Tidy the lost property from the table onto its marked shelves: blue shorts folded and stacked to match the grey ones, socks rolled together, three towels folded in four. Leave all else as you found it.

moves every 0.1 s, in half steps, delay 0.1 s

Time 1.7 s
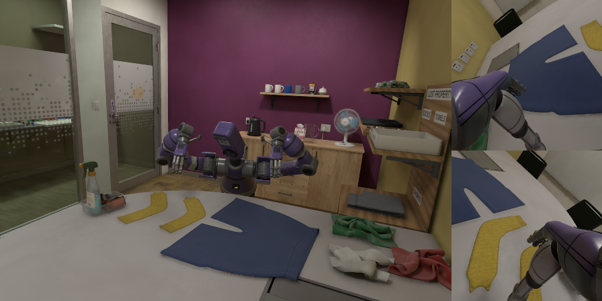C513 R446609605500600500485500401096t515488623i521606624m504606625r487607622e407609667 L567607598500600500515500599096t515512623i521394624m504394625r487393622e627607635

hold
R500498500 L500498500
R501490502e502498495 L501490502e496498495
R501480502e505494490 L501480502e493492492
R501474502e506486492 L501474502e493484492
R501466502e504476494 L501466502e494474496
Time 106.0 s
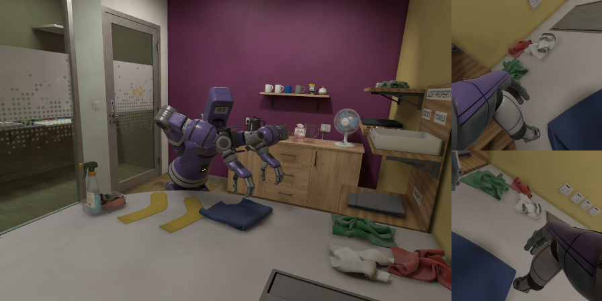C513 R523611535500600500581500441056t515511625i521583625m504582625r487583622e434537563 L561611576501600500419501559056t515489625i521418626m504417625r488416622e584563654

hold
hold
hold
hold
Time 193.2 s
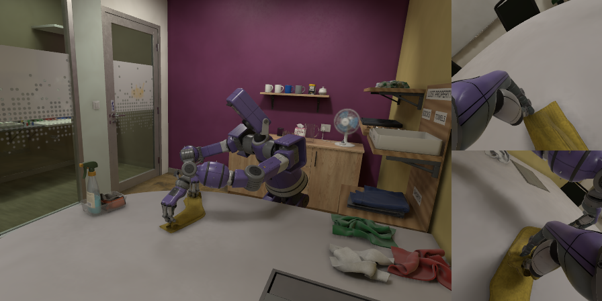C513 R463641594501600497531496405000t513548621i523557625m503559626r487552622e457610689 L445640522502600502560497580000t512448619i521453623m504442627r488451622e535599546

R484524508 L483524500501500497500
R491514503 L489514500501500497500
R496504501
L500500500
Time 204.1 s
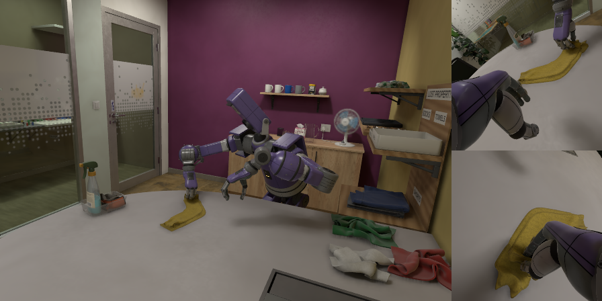C513 R460644598489594533529535411002t514541623i519557625m504558625r487553622e454604674 L514616531500600500600500494046t515484624i521423625m504422625r487422621e609592527

R505498485527500510500
R505498485527500510500r500499500
R504498486527500510500
R504498486527500510500e512476443
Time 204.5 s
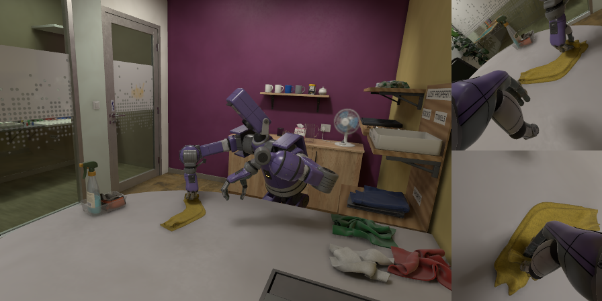C513 R461643595484584551526554420001t514540623i519557625m504557624r487553622e455601661 L514616531500600500600500494046t515484624i521423625m504422625r487422621e609592527

R505502485527500510500e514472442
R507506483527500510500e516468443
R507508483527500510500r500499500e520468442
R507508483527500510500e525470440
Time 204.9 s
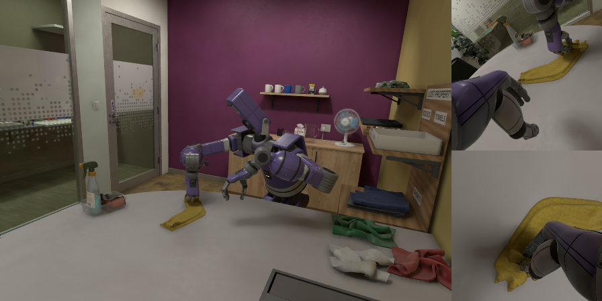C513 R461643593479571567522570432001t514540623i519557625m504557624r487552622e458596649 L514616531500600500600500494046t515484624i521423625m504422625r487422621e609592527

R507510483526498508500t506537479e530474441
R505510483524498508500e534478441
R505510483525500510500e541490441
R505508485525500510500
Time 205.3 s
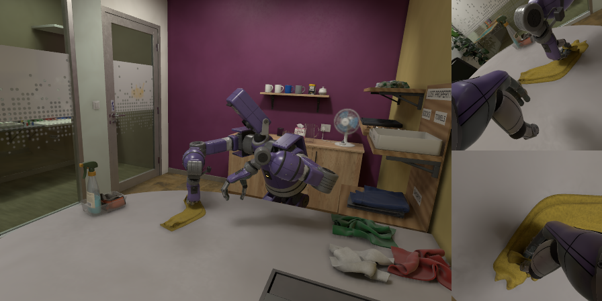C513 R462645590474555579518583448001t515540623i519557625m504557624r487552622e464590636 L514616531500600500600500494046t515484624i521423625m504422625r487422621e609592527

R505506490517500507500
hold
hold
hold
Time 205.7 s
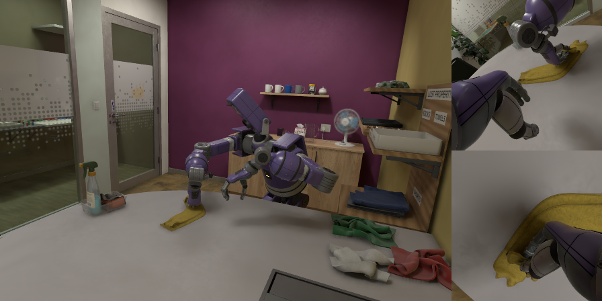C513 R463645588472543586513590459001t515540624i519556625m504556624r487552622e471590627 L514616530500600500600500494046t515484624i521423625m504422625r487422621e609592527

R501502496496500499500
R502504493493500498500
R504504492490500497500
R504504492492500496500t506536480
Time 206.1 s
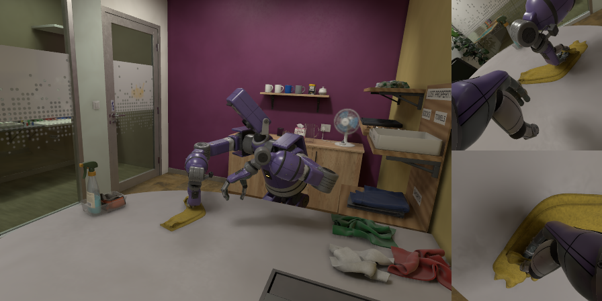C513 R463646587472546584514589456001t515540624i519556625m504556624r487552622e470590628 L514616531500600500600500494046t515484624i521423625m504422625r487422621e609592527

R501502496495500498500t504528486i501483493m501492497r500501500
Rt502510496i501494497m500498499r500505500
Rt500496500i501502500m500503501r500508500
R500498500t499495501r500506500
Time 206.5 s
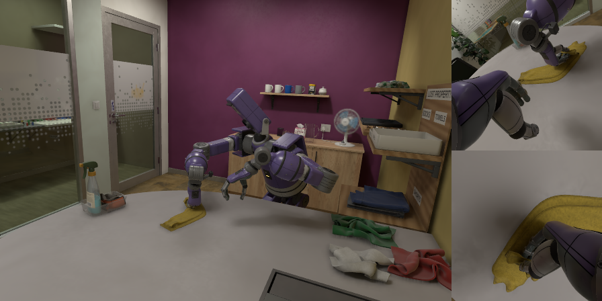C513 R463646586473550582515586452002t516539624i522556625m504556624r487553622e469590629 L514616531500600500600500494046t515484624i521423625m504422625r487422621e609592527

Rt499492501i500506501m500507501r500507500
R500498500t500493501m500507501
Rt500496500i500503500m500506501
Rt501500500m500505501
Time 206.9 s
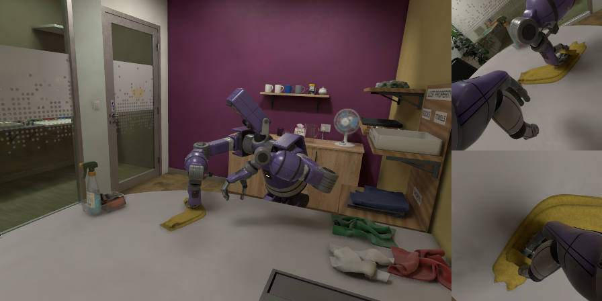C513 R463646586473550582515587452014t515531625i521562626m504560625r487562622e469590629 L514616531500600500600500494046t515484624i521423625m504422625r487422621e609592527

Rt500501500
Rt500499500i500502500m500507501r500502500
R500500500t500498500m500507501
R501500497m500507501r500502500
R505500490495500498500t500498500i500502500m500508501r500502500
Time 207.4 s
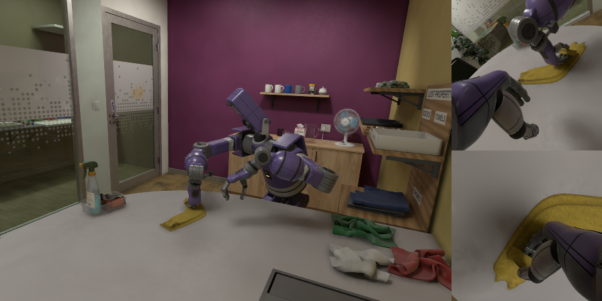C513 R463645586473550582515586452019t515530625i521564625m504564625r487564622e469590629 L514616531500600500600500494046t515484624i521423625m504422625r487422621e609592527

R507498478490500497500t500498500i500502500m500508501r500502500
R510496473490500495500m500508501
R510496473490500495500t500498500i500502500m500507501r500502500
R510498473488500496500
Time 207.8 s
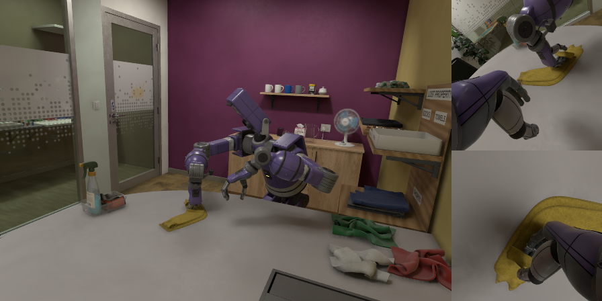C513 R465645581475556579517583447025t515528625i521566625m504569625r487567622e470590628 L514616531500600500600500494046t515484624i521423625m504422625r487422621e609592527

R508496476486500496500t500497500i500502500m500505500r500503500
R504488488483500493500i500502500
R499476503478500493500t500497500i500502500m500504500r500502500
R495472510476500492500i500503500m500501500r500502500
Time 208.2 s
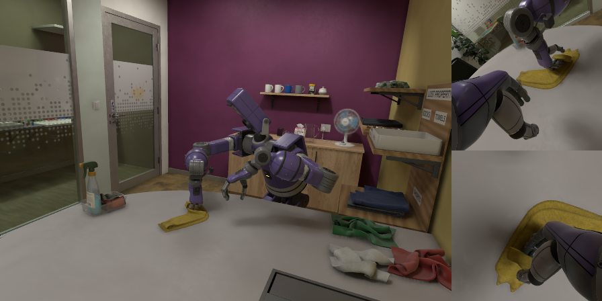C513 R466643577477566572520575437031t515525625i521569625m504574625r487569622e469589629 L514616530500600500600500494046t515484624i521423625m504422625r487422621e609592527

R496472512476500492500t500497500i500503500m500498500r500503500
R496472512476500492500i500503500e466488552
R496474512476500492500t501497500i500502500m500499500r500503500
R491486522473500490500i500502500
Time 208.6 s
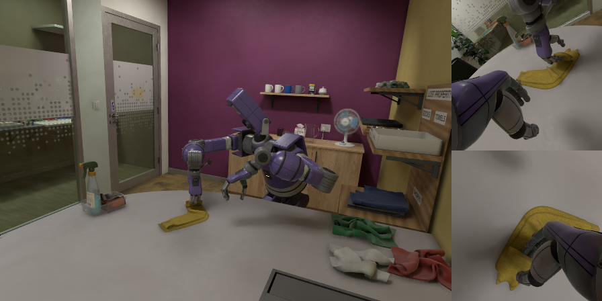C513 R466637579481579558524561425035t514522625i521572625m504573625r487572622e461587640 L514616531500600500600500494046t515484624i521423625m504422625r487422621e609592527

R489498534473500488500t500498500m500501500
R486502539473500488500r500501500
R486502539473500490500t500498500i500502500m500502500r500502500
R486502539473500490500
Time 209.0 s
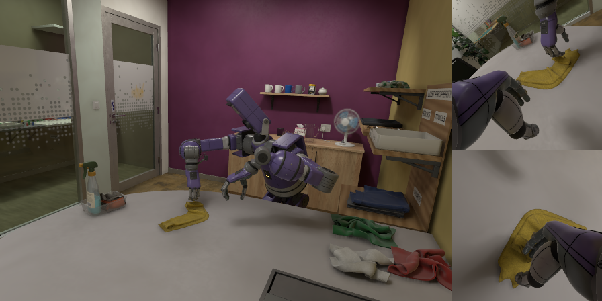C513 R464637586487591540528542414038t515520625i521574625m504574625r487574622e455590657 L514616531500600500600500494046t515484624i521423625m504422625r487422621e609592527

R487504541473500490500t500498500
R485504541473500488500i500501500m500501500r500501500
R487502541473500488500t500498500i500502500m500502500r500502500
R487502541473502490500
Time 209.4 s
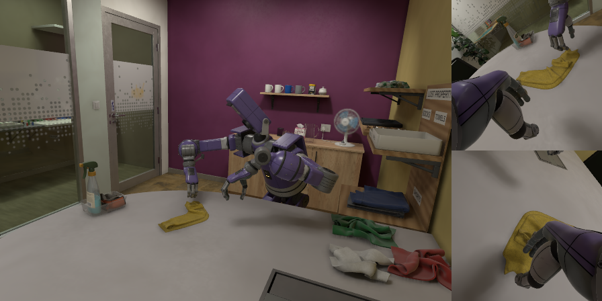C513 R461638593493598520531521407042t515518625i521576626m504576626r487576622e452595676 L514616531500600500600500494046t515484624i521423625m504422625r487422621e609592527

R486504539473502490500t500498500m500502500
R486506539473500488500
R487506536473500490500
R492502524483500495500
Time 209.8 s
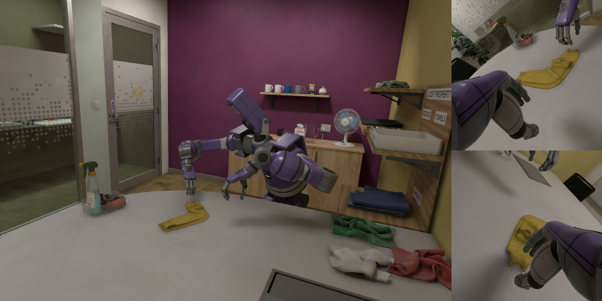C513 R459639601500600500531500405046t515516625i521577626m504578626r487578622e454599694 L514616531500600500600500494046t515484624i521423625m504422625r487422621e609592527

Re503496516
hold
hold
R476490517502500499500 L478506523500512500500t500501500i500499500m500499500r500499500
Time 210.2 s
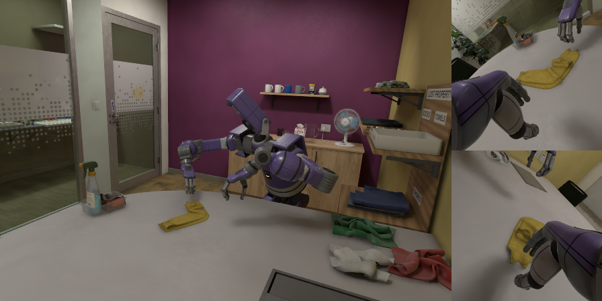C513 R458639603501600495531495405046t515516625i521577626m504578626r487578622e456599700 L514616530500600500600500494046t515484624i521423625m504422625r487422621e609592527

R453478536 L457512545500524500500t500502500i500498500m500498500r500498500
R443472543503500501500 L445514554499528498500
R443472542503500501500 L447514553499528498500t500502500i500498500
R446472540504500501500 L448512552500528500500r500499500
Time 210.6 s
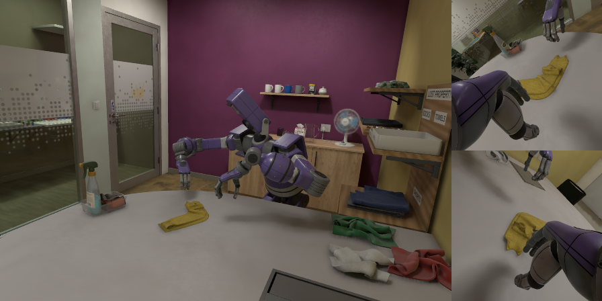C513 R449634610501600496531496405046t515516625i521577626m504578626r487578622e457597704 L505619540500600500597500478049t515485624i521421625m504421625r487420621e599595525

R443472542 L447514555501528502500t500502500m500499500r500499500e432512499
R444474541503500501500e502482512 L447514553501528502500r500499500
R445472543503500501500e501482510 L447514553500528500500i500499500m500498500r500498500
R446472540504500501500e499484504 L448514552500528500500
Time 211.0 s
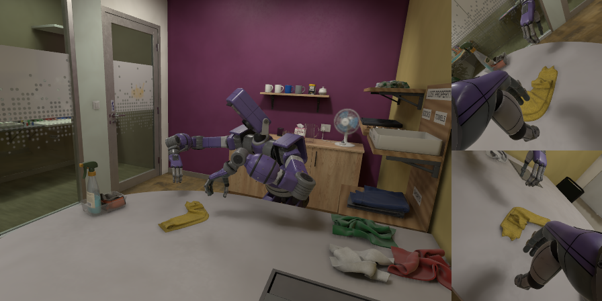C513 R437628619501600498531498405046t515516625i521577626m504578626r487578622e457594707 L494621551500600500591500457052t515487624i521420625m504420625r487419621e585599525

R446474538e497486499 L448516552500528500500r500499500
R455482529500498500500 L455522552498526501500
R464492519498494501500 L459528553498524501500
R467496516498494501500 L461534556500522500500
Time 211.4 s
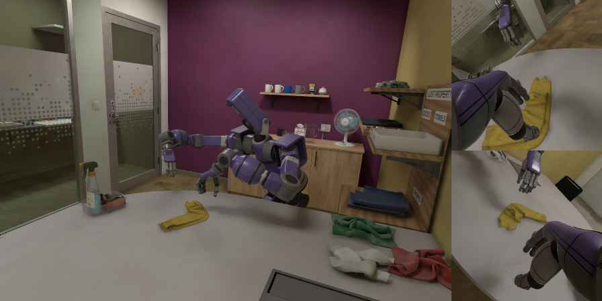C513 R426623627501600499532498405046t515516625i521577626m504578626r487578622e457591707 L484626563501600499580499440053t515487624i521419625m504419625r487418621e570602528

R467498514497494499500 L460532554500522500500
R467496514497494499500 L462532554498522501500
R469496513497494499500 L462532554498522501500
R469496513496494499500 L460534554500524500500
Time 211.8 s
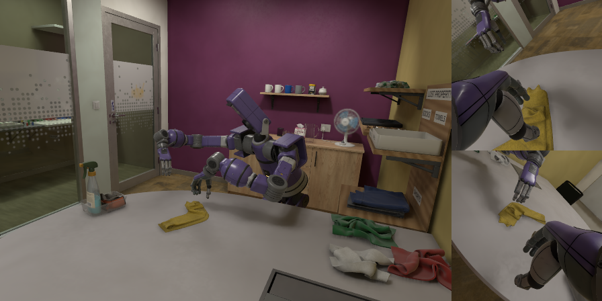C513 R419623630502600497537496407046t515516625i521577626m504578626r487578622e456591704 L476633574501600499569498428053t515487624i521419625m504419625r487418621e558606533

R467496514496494499500 L460534554499524498500
R469496513497494499500 L462532554497522499500
R469496513497494499500 L462532556498522501500
R469496515497494499500 L462532554500522500500
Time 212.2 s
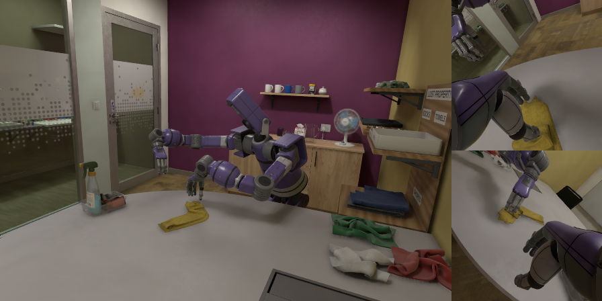C513 R413622633503600494541493409046t515516625i521577626m504578626r487578622e455591700 L467640586502600497555497417053t515487624i521419625m504419625r487418621e545609541

R469496513497494499500 L463530551500522500500
R479498507 L477518531498514501500e471496525
hold
hold
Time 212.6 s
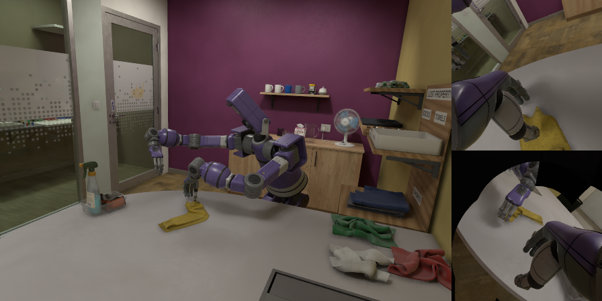C513 R407621635504600492544491411046t515516625i521577626m504578626r487578622e453589694 L461645595502600496544496410053t515487624i521419625m504418625r487418621e536610549

hold
L500506500t500501500i500499500
L499512498503500501500i500498500m500499500r500499500
L501514497
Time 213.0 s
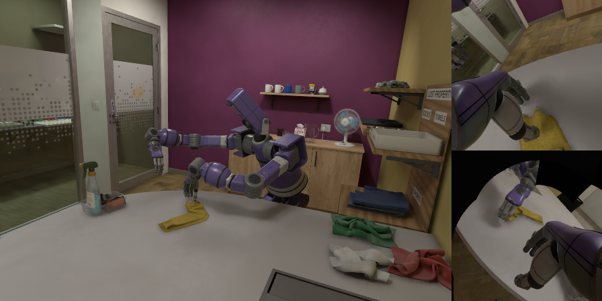C513 R408621635504600492544491411046t515516625i521577626m504578626r487578622e453589694 L461646595501600497544496410054t515488624i521419625m504418625r487418621e536609549

L501512497t500502500m500499500
L501514497r500499500
L501514497i500499500m500499500r500499500
L501514497r500499500
